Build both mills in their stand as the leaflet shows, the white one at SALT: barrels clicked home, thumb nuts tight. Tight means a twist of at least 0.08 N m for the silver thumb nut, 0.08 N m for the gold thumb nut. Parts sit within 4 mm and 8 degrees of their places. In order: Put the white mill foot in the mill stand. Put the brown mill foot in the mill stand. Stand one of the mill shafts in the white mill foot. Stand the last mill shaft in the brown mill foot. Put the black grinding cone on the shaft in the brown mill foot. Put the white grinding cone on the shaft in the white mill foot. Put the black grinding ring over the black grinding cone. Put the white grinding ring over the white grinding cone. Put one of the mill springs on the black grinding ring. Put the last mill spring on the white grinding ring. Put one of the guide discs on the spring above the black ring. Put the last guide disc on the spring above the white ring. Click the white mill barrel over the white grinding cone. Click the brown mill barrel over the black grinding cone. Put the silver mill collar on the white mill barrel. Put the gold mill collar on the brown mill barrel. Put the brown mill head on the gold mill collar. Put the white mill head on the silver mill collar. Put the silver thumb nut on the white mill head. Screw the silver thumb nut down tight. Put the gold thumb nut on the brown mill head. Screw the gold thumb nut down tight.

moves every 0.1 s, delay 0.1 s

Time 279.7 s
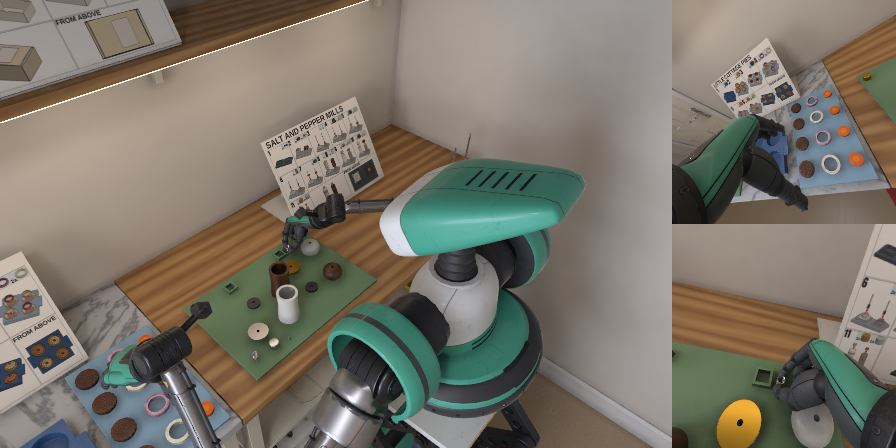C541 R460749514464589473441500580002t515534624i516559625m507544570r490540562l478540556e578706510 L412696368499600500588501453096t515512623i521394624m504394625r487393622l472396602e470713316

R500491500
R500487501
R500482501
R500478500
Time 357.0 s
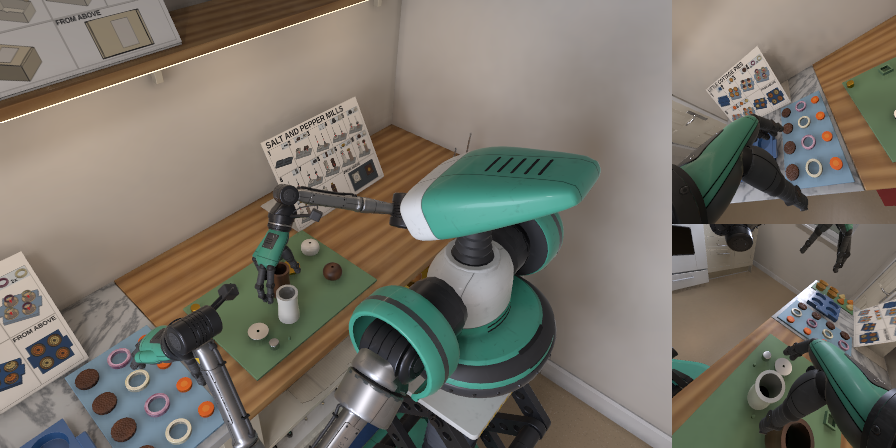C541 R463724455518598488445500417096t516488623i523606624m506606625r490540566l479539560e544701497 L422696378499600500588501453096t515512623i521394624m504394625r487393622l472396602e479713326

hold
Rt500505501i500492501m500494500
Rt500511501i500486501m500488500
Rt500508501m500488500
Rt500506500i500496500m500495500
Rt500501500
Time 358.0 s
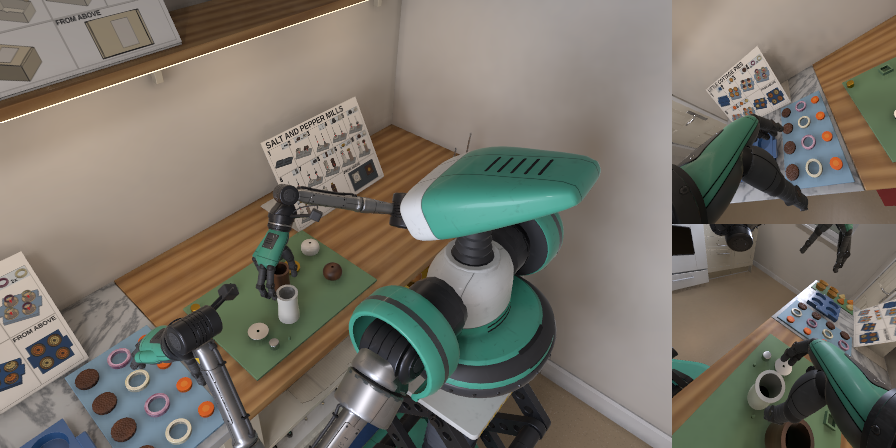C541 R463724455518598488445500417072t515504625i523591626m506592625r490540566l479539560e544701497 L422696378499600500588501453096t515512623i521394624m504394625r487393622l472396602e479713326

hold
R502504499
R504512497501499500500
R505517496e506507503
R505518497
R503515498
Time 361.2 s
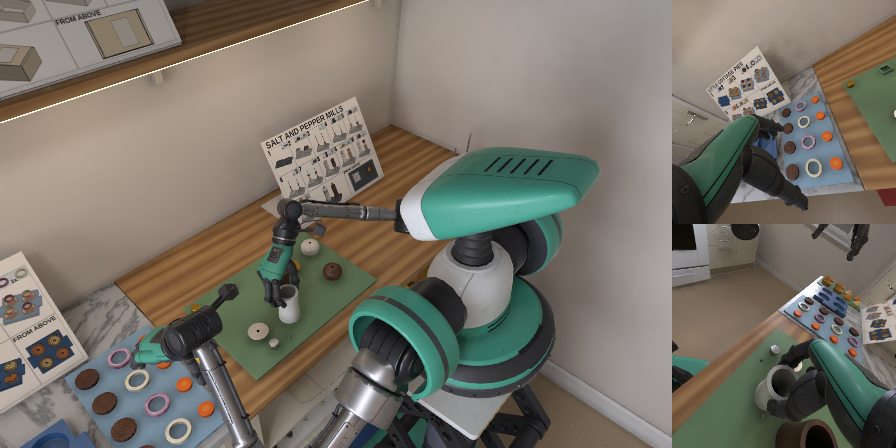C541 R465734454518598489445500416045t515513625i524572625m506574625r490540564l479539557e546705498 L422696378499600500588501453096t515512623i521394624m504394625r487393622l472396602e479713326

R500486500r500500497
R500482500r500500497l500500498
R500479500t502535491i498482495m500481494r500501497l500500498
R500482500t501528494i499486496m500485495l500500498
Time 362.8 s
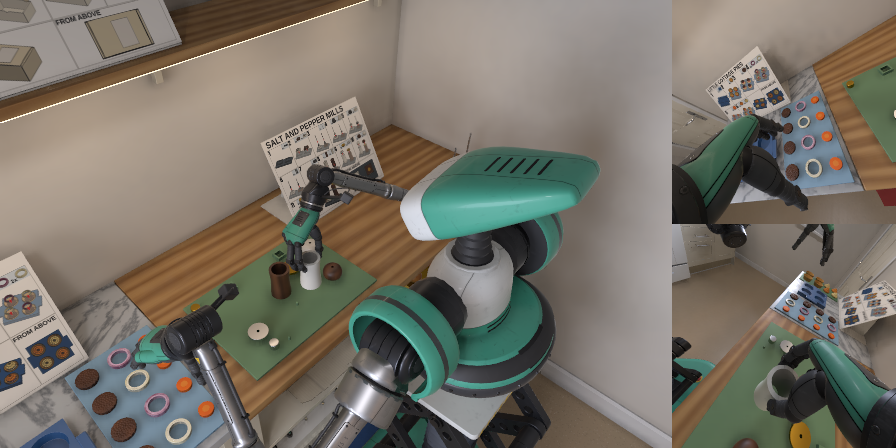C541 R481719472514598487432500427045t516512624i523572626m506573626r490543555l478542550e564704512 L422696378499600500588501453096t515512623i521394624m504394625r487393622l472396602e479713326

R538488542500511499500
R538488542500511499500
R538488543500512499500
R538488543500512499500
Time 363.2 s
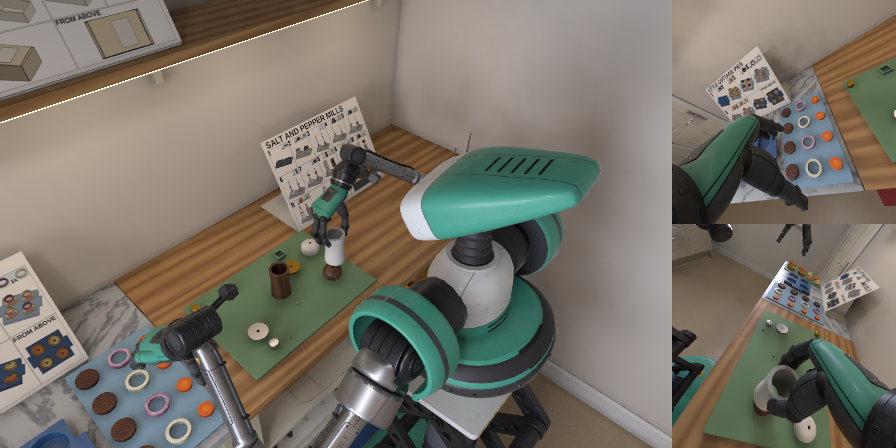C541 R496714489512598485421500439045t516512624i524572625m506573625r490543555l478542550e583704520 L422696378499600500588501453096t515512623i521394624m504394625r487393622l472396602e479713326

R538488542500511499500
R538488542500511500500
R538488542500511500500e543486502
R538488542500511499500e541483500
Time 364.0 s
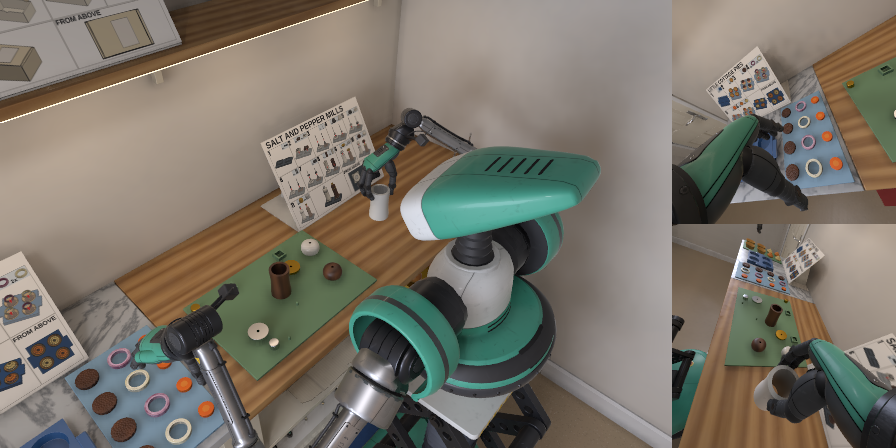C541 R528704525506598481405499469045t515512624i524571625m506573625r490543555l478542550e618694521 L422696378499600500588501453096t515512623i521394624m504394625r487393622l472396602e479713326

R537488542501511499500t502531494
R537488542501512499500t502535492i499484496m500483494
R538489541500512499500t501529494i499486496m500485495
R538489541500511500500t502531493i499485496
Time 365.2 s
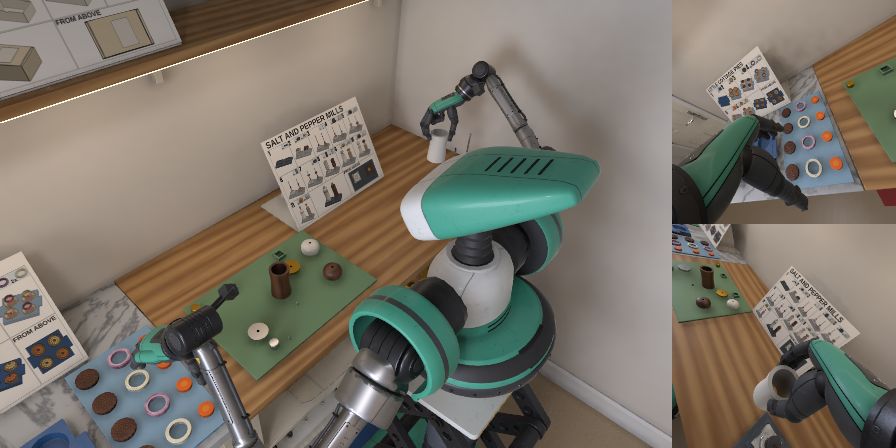C541 R575690578496598482402500518045t515512624i524571625m507573625r490543555l478542550e631682518 L422696378499600500588501453096t515512623i521394624m504394625r487393622l472396602e479713326

R533490538501510499500
R527491532501508499500
R523492528501507499500
R518497522501506498500
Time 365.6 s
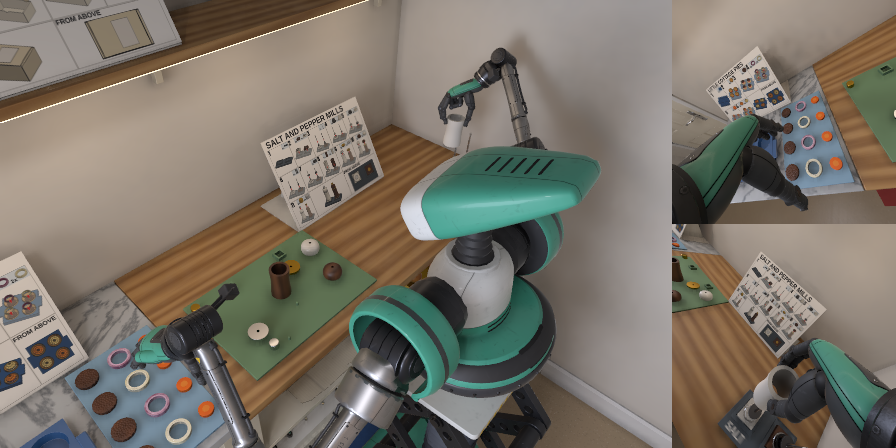C541 R589686594493598482406499533045t515512624i524571625m507573625r490543555l478542550e620676523 L422696378499600500588501453096t515512623i521394624m504394625r487393622l472396602e479713326

R512507514501504498500
R508512509
R503508505501501499500t503537490i498483495m499481493
Rt503531494i498486497m499484495
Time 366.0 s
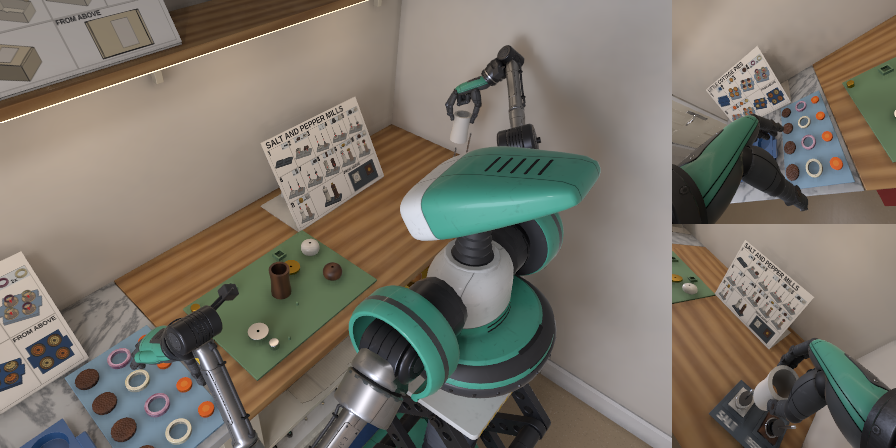C541 R595688600492598483408500539045t515512624i524571625m507573625r490543555l478542550e614667524 L422696378499600500588501453096t515512623i521394624m504394625r487393622l472396602e479713326

R500499500t503530494m499485495
Rt503529494i498487497
Rt502529494
hold
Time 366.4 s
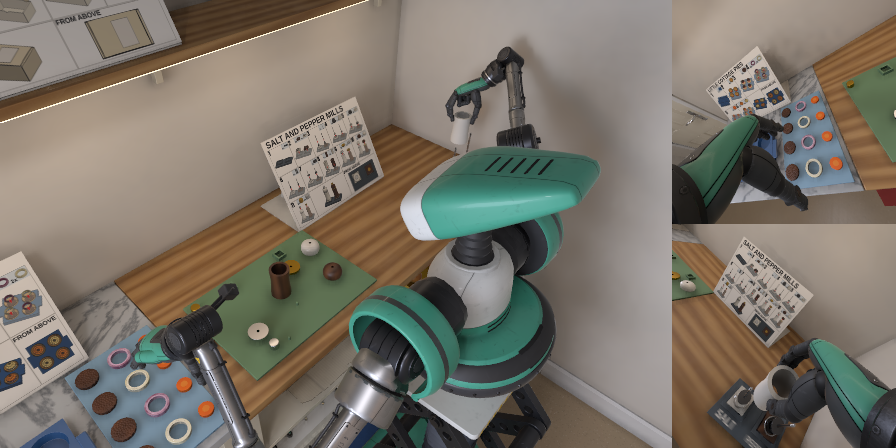C541 R595689601493598484408500540045t516512625i524571626m507573625r490543555l478542550e614668524 L422696378499600500588501453096t515512623i521394624m504394625r487393622l472396602e479713326

hold
R496500493
R493499486
R493500481t501531494i498485496m499484495
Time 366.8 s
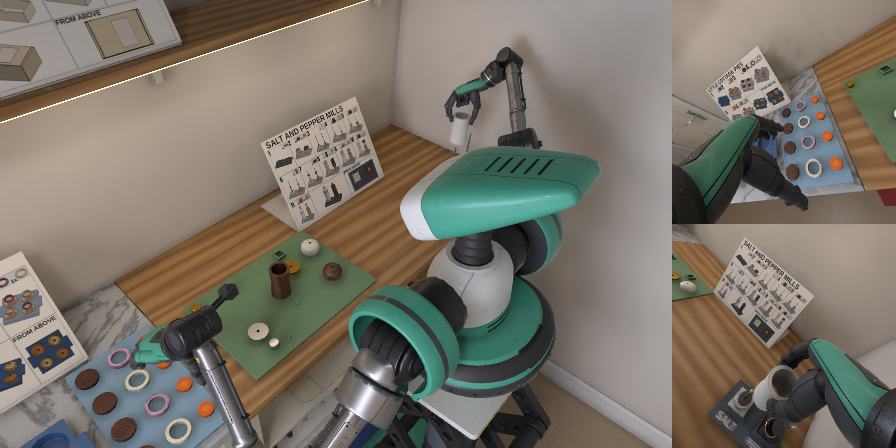C541 R594689599493598484408500540045t517512624i524571626m507573625r490543555l478542550e616670524 L422696378499600500588501453096t515512623i521394624m504394625r487393622l472396602e479713326

R493500481500500501500t501534492i498483495m499483494
R495506487t502538490i497482495m499481493
R498514494t503540489i497481495m499480493
R500524499t502537491i498483495m500482493
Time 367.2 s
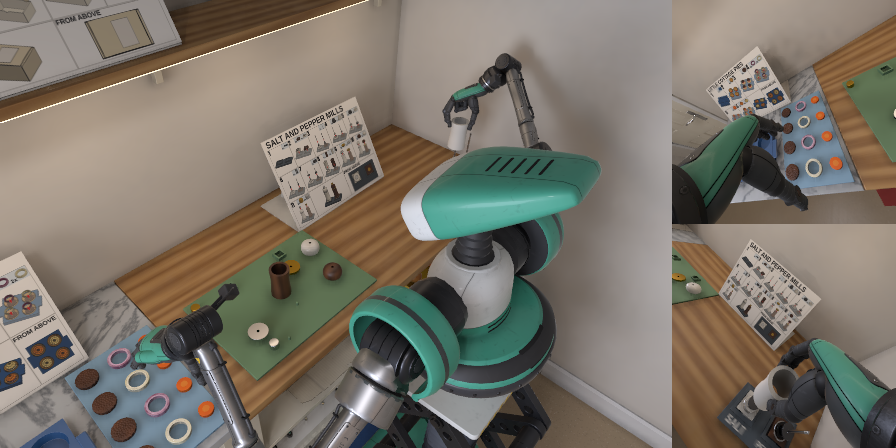C541 R592690593493598484408500539045t516512624i523571625m506573625r490543555l478542550e627679521 L422696378499600500588501453096t515512623i521394624m504394625r487393622l472396602e479713326

R500531500t501529494i499487496m500485495
R500534499
R500533499i498487497e517500490
R501528499t502533493i498485497m500484495e515497490
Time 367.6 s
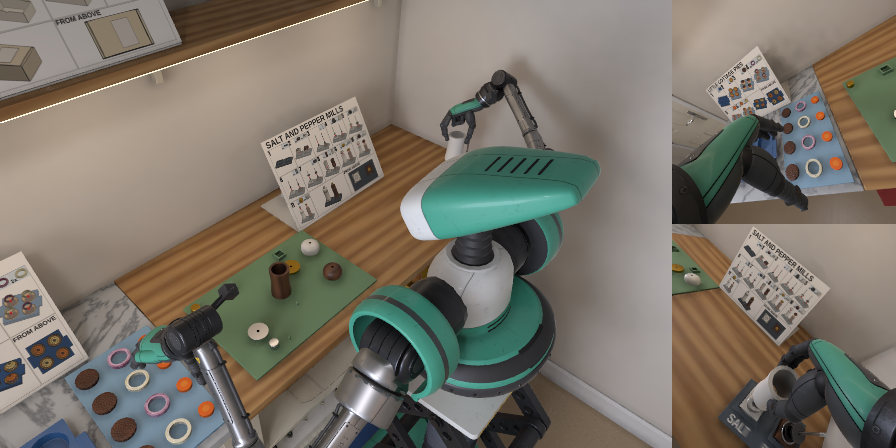C541 R591704593493598484408500539045t516512624i524571625m506573625r490543555l478542550e633683517 L422696378499600500588501453096t515512623i521394624m504394625r487393622l472396602e479713326

R501523500t502537491i498483496m500482494e509498494
R500513500t502538490i498482495m499481493e505499496
R500505500e502500498
Re500501500
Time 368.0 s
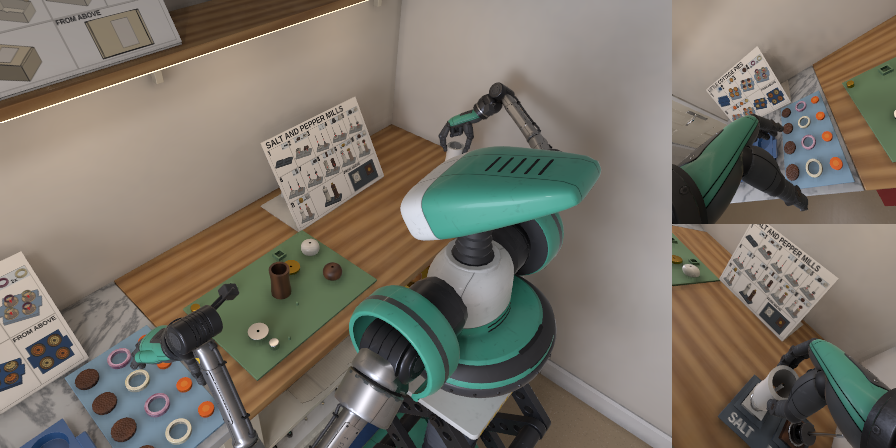C541 R591712593492598484408499539045t516512624i524571625m506573626r490543555l478542550e637682515 L422696378499600500588501453096t515512623i521394624m504394625r487393622l472396602e479713326

Rt502535492i498484496m500482494
Rt501529495i498487497m500485495
hold
Rt501529494
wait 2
R500502499501501500500
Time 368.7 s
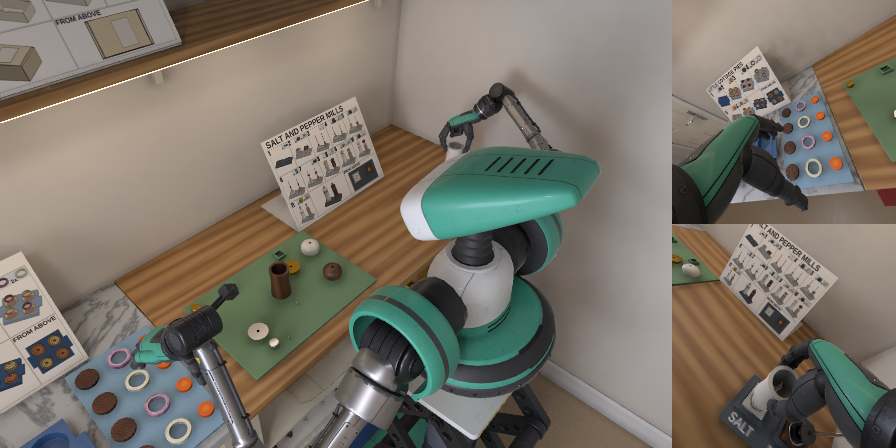C541 R592712593492598484408499539045t516512625i523571625m506573626r490543555l478542550e637682515 L422696378499600500588501453096t515512623i521394624m504394625r487393622l472396602e479713326

R500505498502501500500
R500507498
R500508500
R500513500
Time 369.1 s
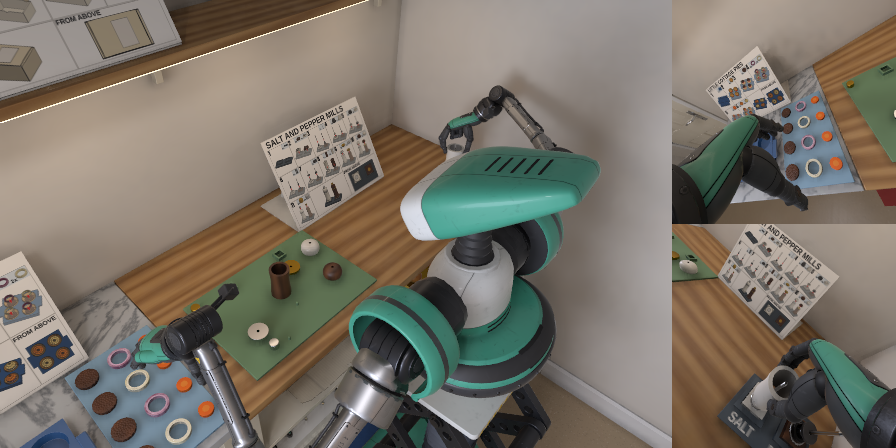C541 R591714592492599485408499540045t516512625i523571625m506573626r490543555l478542550e640680513 L422696378499600500588501453096t515512623i521394624m504394625r487393622l472396602e479713326

R500518500
R501520500
R501519500
R500515500
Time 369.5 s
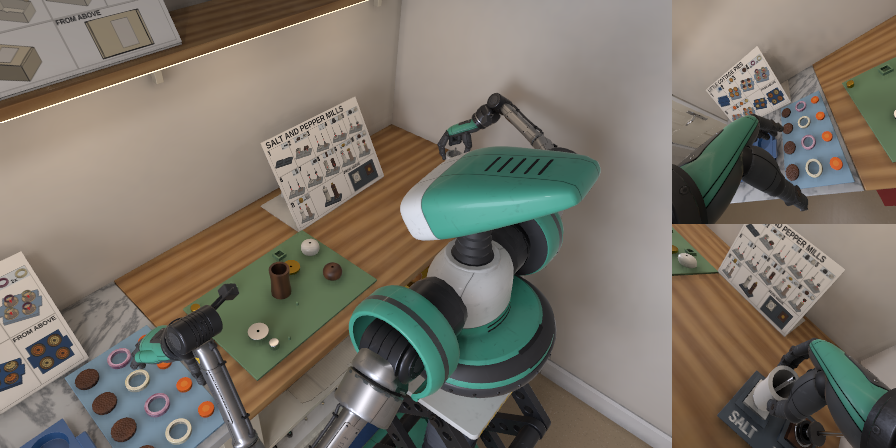C541 R591721592492599485408499540045t516512625i523571625m506573626r490543555l478542550e641679513 L422696378499600500588501453096t515512623i521394624m504394625r487393622l472396602e479713326

R500511500
R500508499
R500506500
R500504500
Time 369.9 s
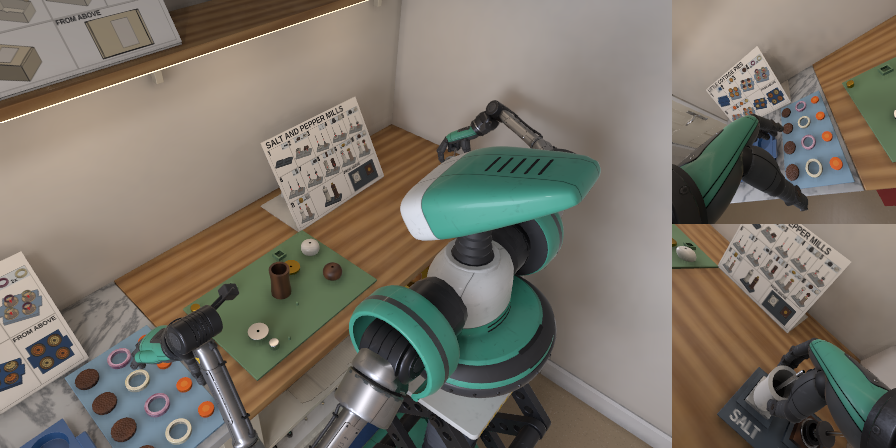C541 R592726592492599485408499540045t516512625i523571625m506573626r490543555l478542550e641680512 L422696378499600500588501453096t515512623i521394624m504394625r487393622l472396602e479713326

R500505500t501531493i499486496m500484494
R500507500t502535492i498484496m500482494
R500508500t502538490i498482495m500481493
Rt502540489i498482495m499480493
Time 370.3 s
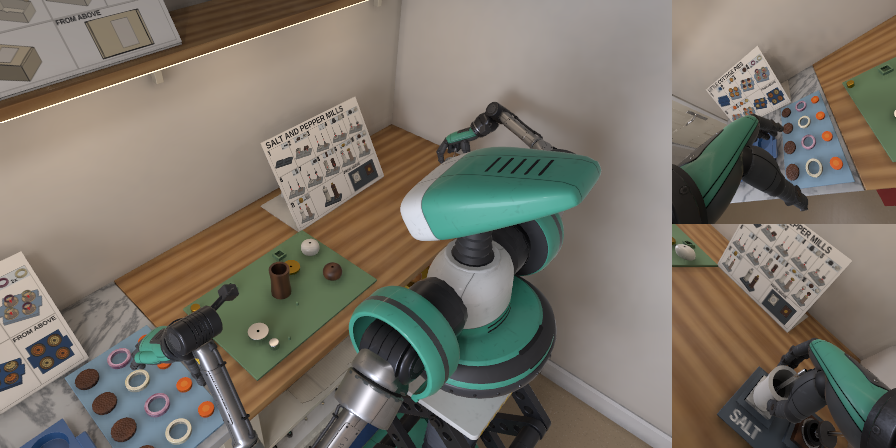C541 R591727592492599486409498540045t516512624i524571625m507573625r490543555l478542550e641680512 L422696378499600500588501453096t515512623i521394624m504394625r487393622l472396602e479713326

hold
R500505500
R500502500
R500501500
R500500500
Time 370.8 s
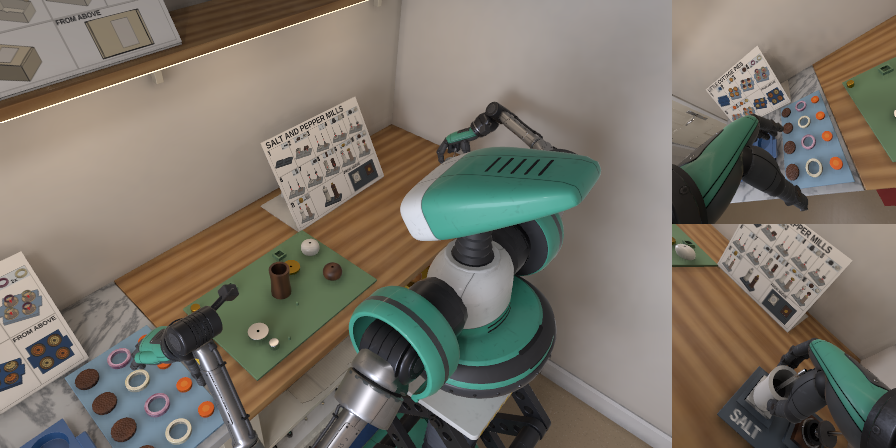C541 R591727592492599485409499540044t516512624i524571625m506573625r490543555l478542550e641680512 L422696378499600500588501453096t515512623i521394624m504394625r487393622l472396602e479713326

hold
R500500500
Rt501532493i498485496m500484494
Rt501529495i498487497m500485495
Rt501529494
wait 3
R500498500
R500496500
R500495500
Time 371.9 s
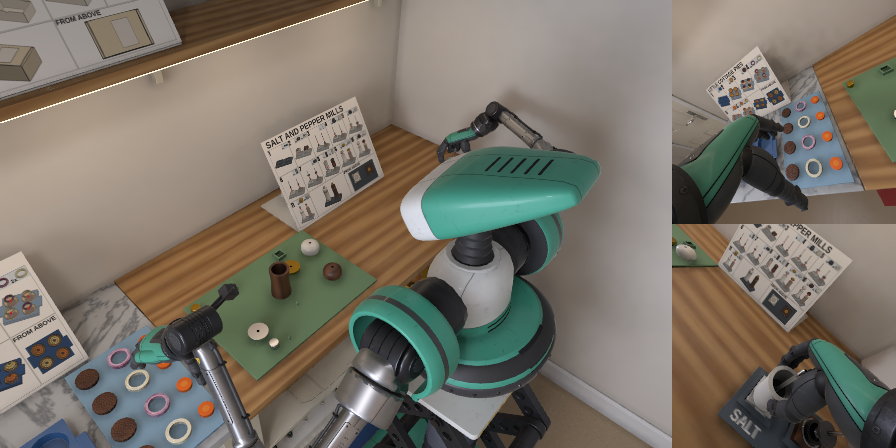C541 R591727592492599485408499540045t516512624i523571625m506573625r490543555l478542550e641680512 L422696378499600500588501453096t515512623i521394624m504394625r487393622l472396602e479713326

R500495500t501531493i498486496m500484494
hold
hold
hold
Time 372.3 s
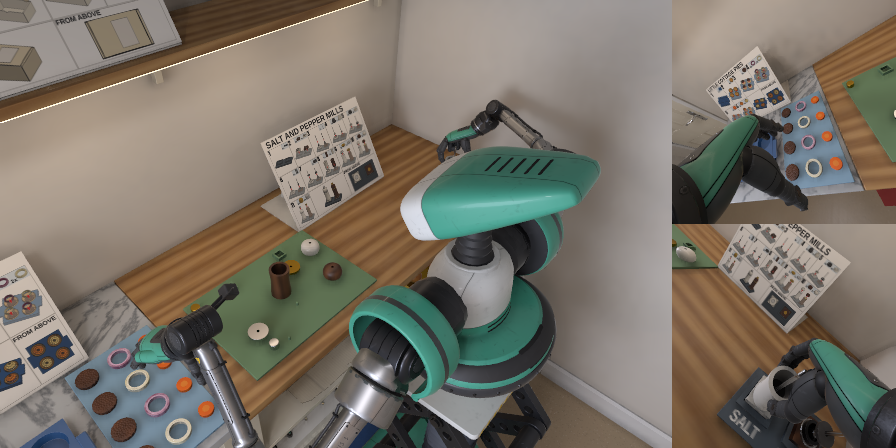C541 R591725592492599485408499540045t515512624i523571625m507573625r490543555l478542550e641680512 L422696378499600500588501453096t515512623i521394624m504394625r487393622l472396602e479713326

Rt502535492i499484496m499483494
Rt503539490i498483495m499481493
Rt503540489i498482495m499480492
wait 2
R500501499
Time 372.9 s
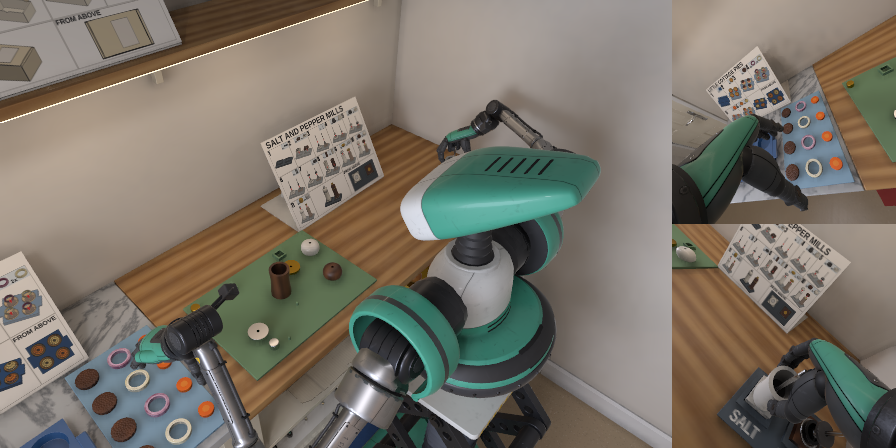C541 R591725592492599485408499540044t515512624i523571625m506573625r490543555l478542550e641680513 L422696378499600500588501453096t515512623i521394624m504394625r487393622l472396602e479713326

R500503499
R500503500
R500502500
R500500500
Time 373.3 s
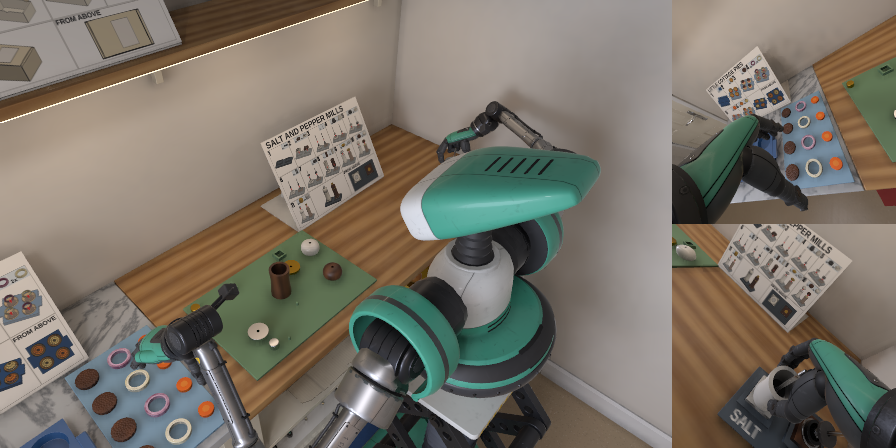C541 R591727592492599485408499540044t515512624i523571625m506573625r490543555l478542550e641680512 L422696378499600500588501453096t515512623i521394624m504394625r487393622l472396602e479713326

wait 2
Rt502530494i498486497m500485495
Rt501511499i499495499m500495499
R500501500t500499500i500501500m500501500
Rt500499500i500501500
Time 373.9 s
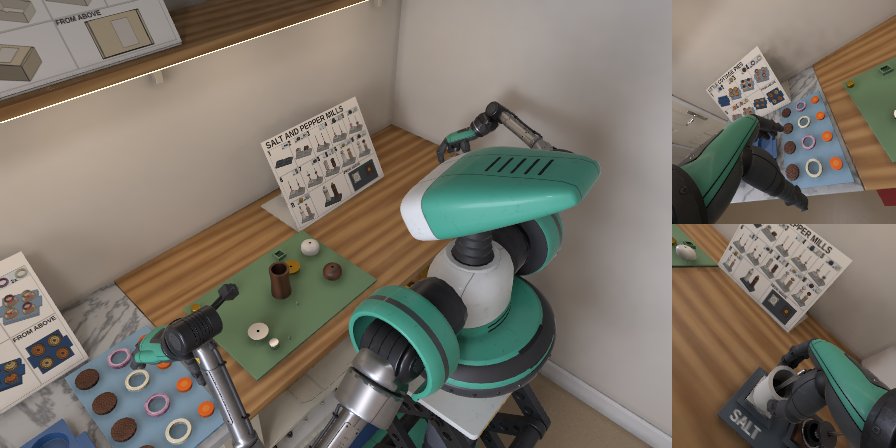C541 R591727592492599485408499540046t515511624i523572626m507574626r490543555l478542550e641680512 L422696378499600500588501453096t515512623i521394624m504394625r487393622l472396602e479713326

Rt500499500i500502500m500501500
Rt500498500i500502500m500502500
Rt500496500i500507500m500506500r500499501l500499501
Rt500493500i500512500m500512500r500499502l501497503
Rt500491500i500516500m500515500r500498506l500499504
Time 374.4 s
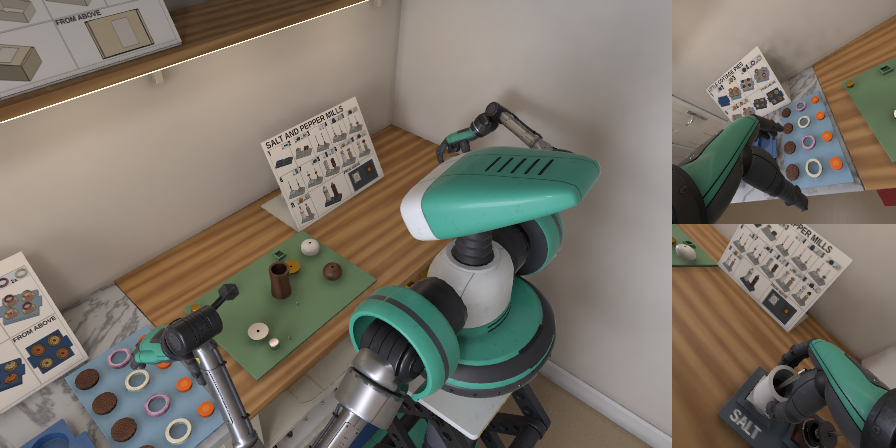C541 R591727592492599485408499540053t515508624i523576626m506577626r490543556l478542551e641680512 L422696378499600500588501453096t515512623i521394624m504394625r487393622l472396602e479713326

Rt500495500r500499504l500499503
Rr500499507l501499506
Rt500501500r500499505l501499504
R500497500r500499504l501500504
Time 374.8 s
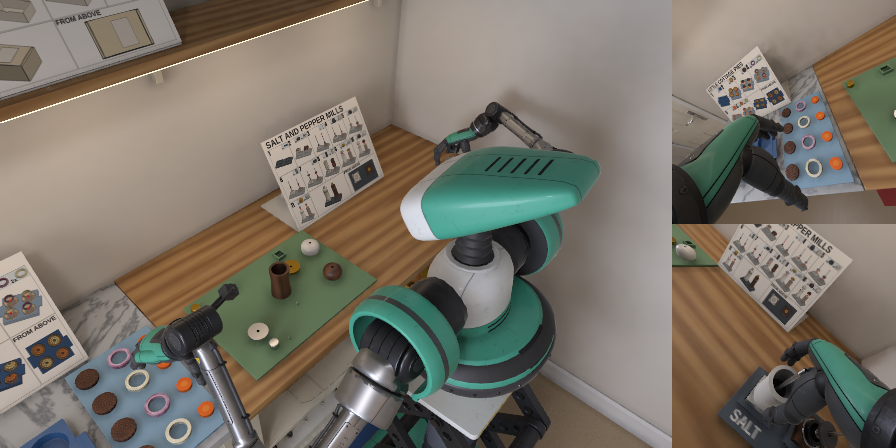C541 R591727592492599485408499540076t515501625i524591626m507592626r490541562l478539556e641680512 L422696378499600500588501453096t515512623i521394624m504394625r487393622l472396602e479713326

R500488500
R497478498500499500500r500500501l500500501
R483475490500497499500
R467477481500495500500
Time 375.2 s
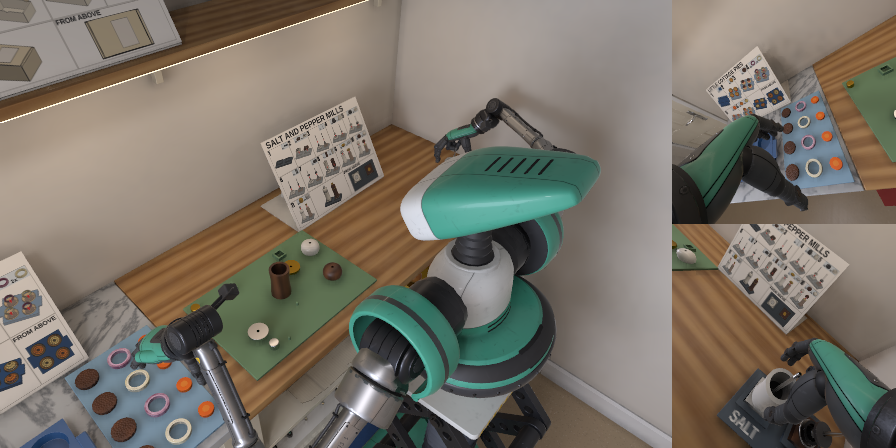C541 R591723592492599485408499540075t515502625i523591626m507592626r490540566l479539559e641680513 L422696378499600500588501453096t515512623i521394624m504394625r487393622l472396602e479713326

R457483475500493500500
R454488472499492500500
R452491472499492500500
R452491472499492501500
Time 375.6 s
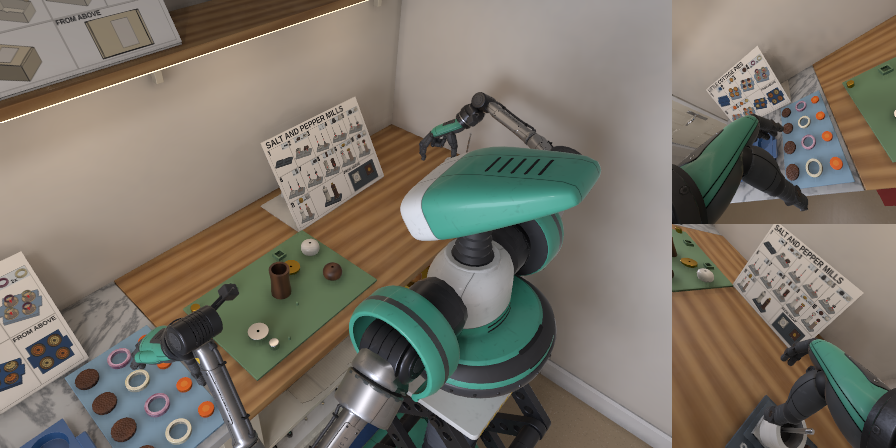C541 R575715582495599484405500531075t515502625i523591626m507592626r490540566l479539559e641679513 L422696378499600500588501453096t515512623i521394624m504394625r487393622l472396602e479713326

R452491472499492501500
R452491471499493500500
R452491471500493500500
R453493470500493501500
